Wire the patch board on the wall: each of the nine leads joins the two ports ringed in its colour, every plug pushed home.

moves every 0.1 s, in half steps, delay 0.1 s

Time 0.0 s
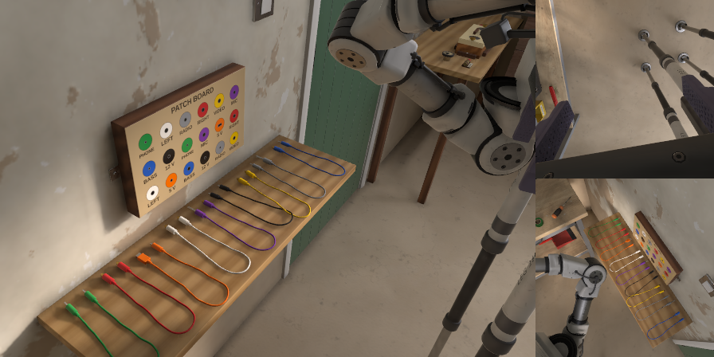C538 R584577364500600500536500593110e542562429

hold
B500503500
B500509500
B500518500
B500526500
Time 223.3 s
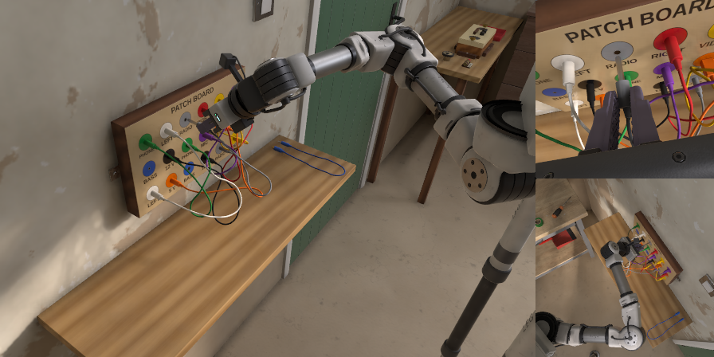C538 R473623454440568542557500582013e577589488

R490502508
R490500507
R490500507
R490498508
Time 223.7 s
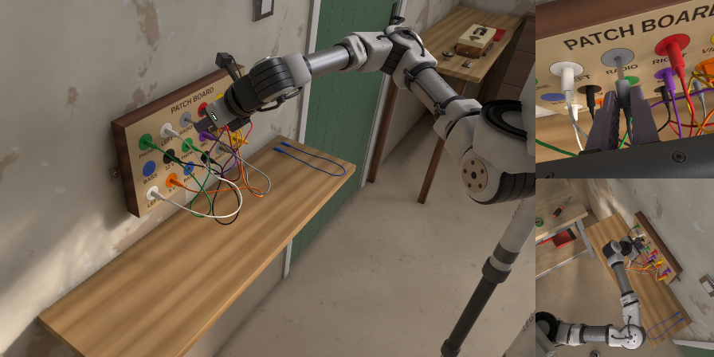C538 R471624455440569541557500582013e576590487

R487498509
R490500508
R492500507
R489500510
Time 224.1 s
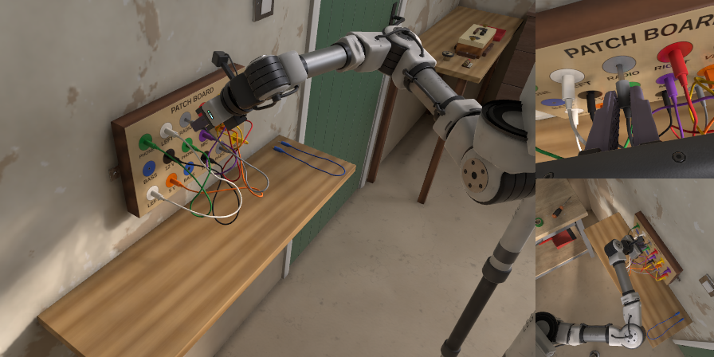C538 R469623457440569541557500582013e576590487

R486500511
R486500511
R486500511
R483500514
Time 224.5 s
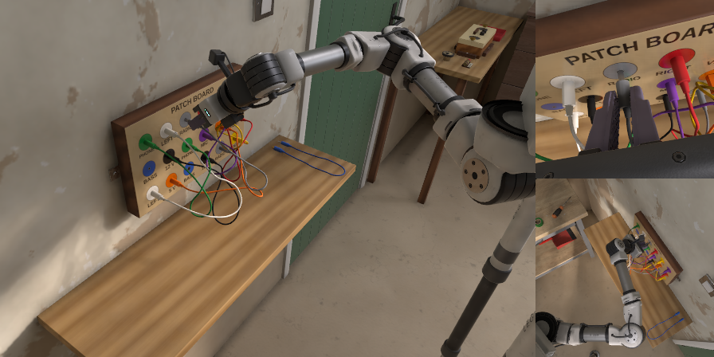C538 R468623458441569541557500582013e575590487

R483502514
R479502517e494510499
R479502517
R479502517
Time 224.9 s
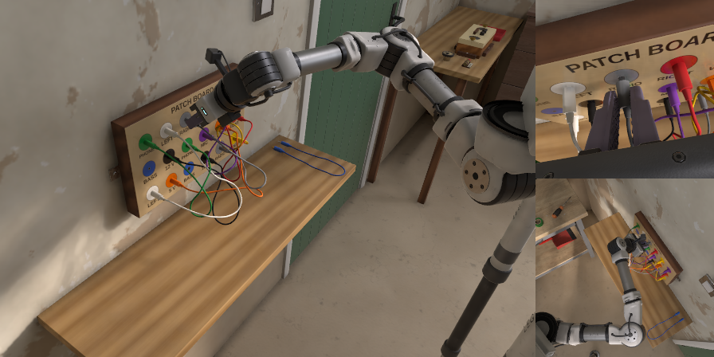C538 R466623459441569541557500582013e574590487

R479502517
R478502519
R476502520
R497504503500500500500
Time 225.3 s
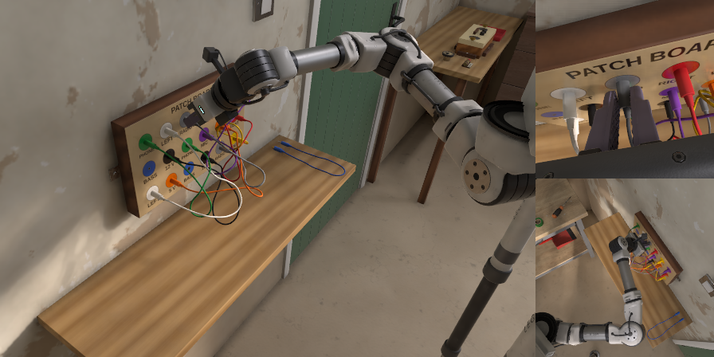C538 R465623459441570540557500582013e573591486

R497504503503500503500
hold
R496504505
hold
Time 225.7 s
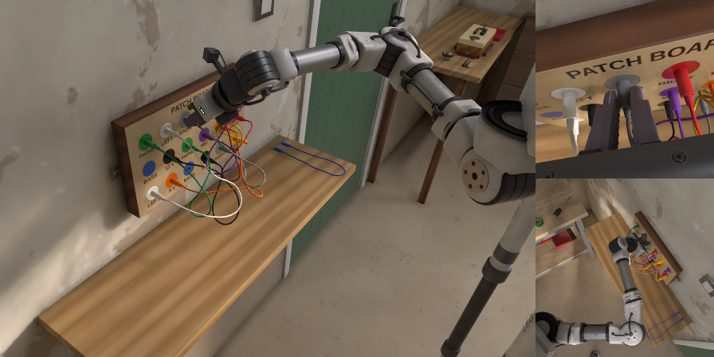C538 R465623459441570541557500582013e574590487

hold
R499502502500500500500
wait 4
R500500500
hold
hold
hold
R500500500500500500516
hold
hold
hold
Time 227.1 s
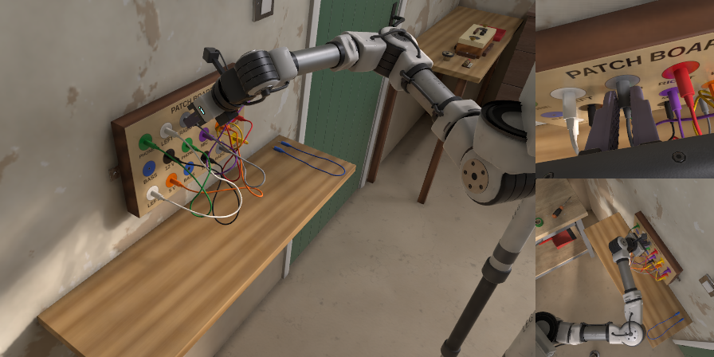C538 R465623459441570541557500582013e574590486

hold
hold
R505494498
R521480492501502503500
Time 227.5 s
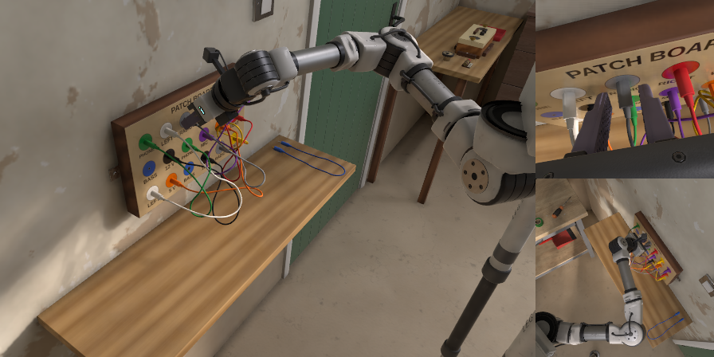C538 R465623459441570541557500582029e574590486

R543466489500502500500
R568456491497500497500
R586454500495500496500
R594464521496500494500e583494520
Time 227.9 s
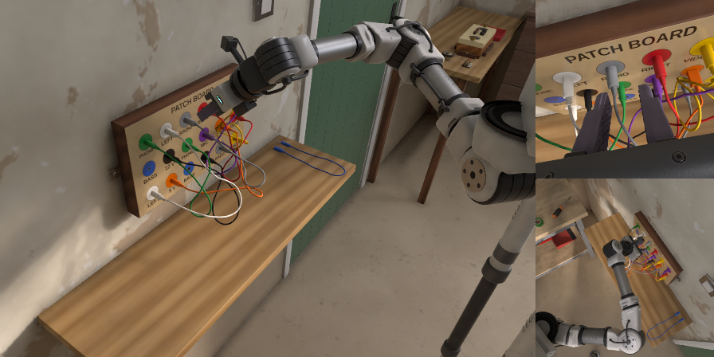C538 R476615458441570541557500582029e580586488

R594476541e594508521
R591490557497500497500e604518519
R585500568497500497500e605530515
R578510575
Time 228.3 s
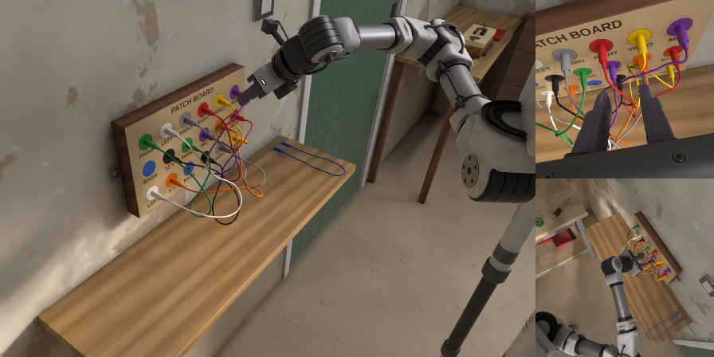C538 R497611467443573539557500582029e600587492

R572522577499500497500
R567532579
R563540578
R557548577
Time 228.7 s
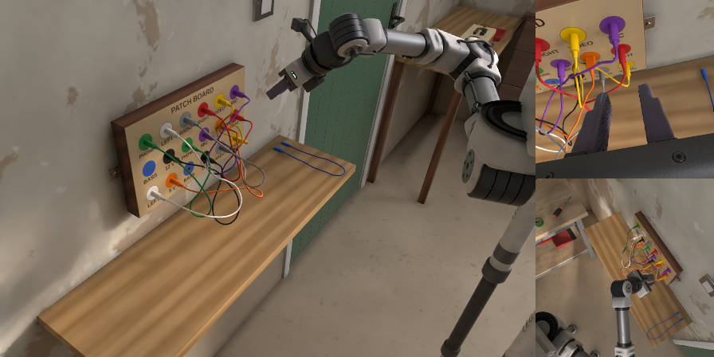C538 R512616484444573539557500582029e623596493

R552558574e576564484
R549564571e567570483
R543570568501502503500e562566476
R538576566e554560474
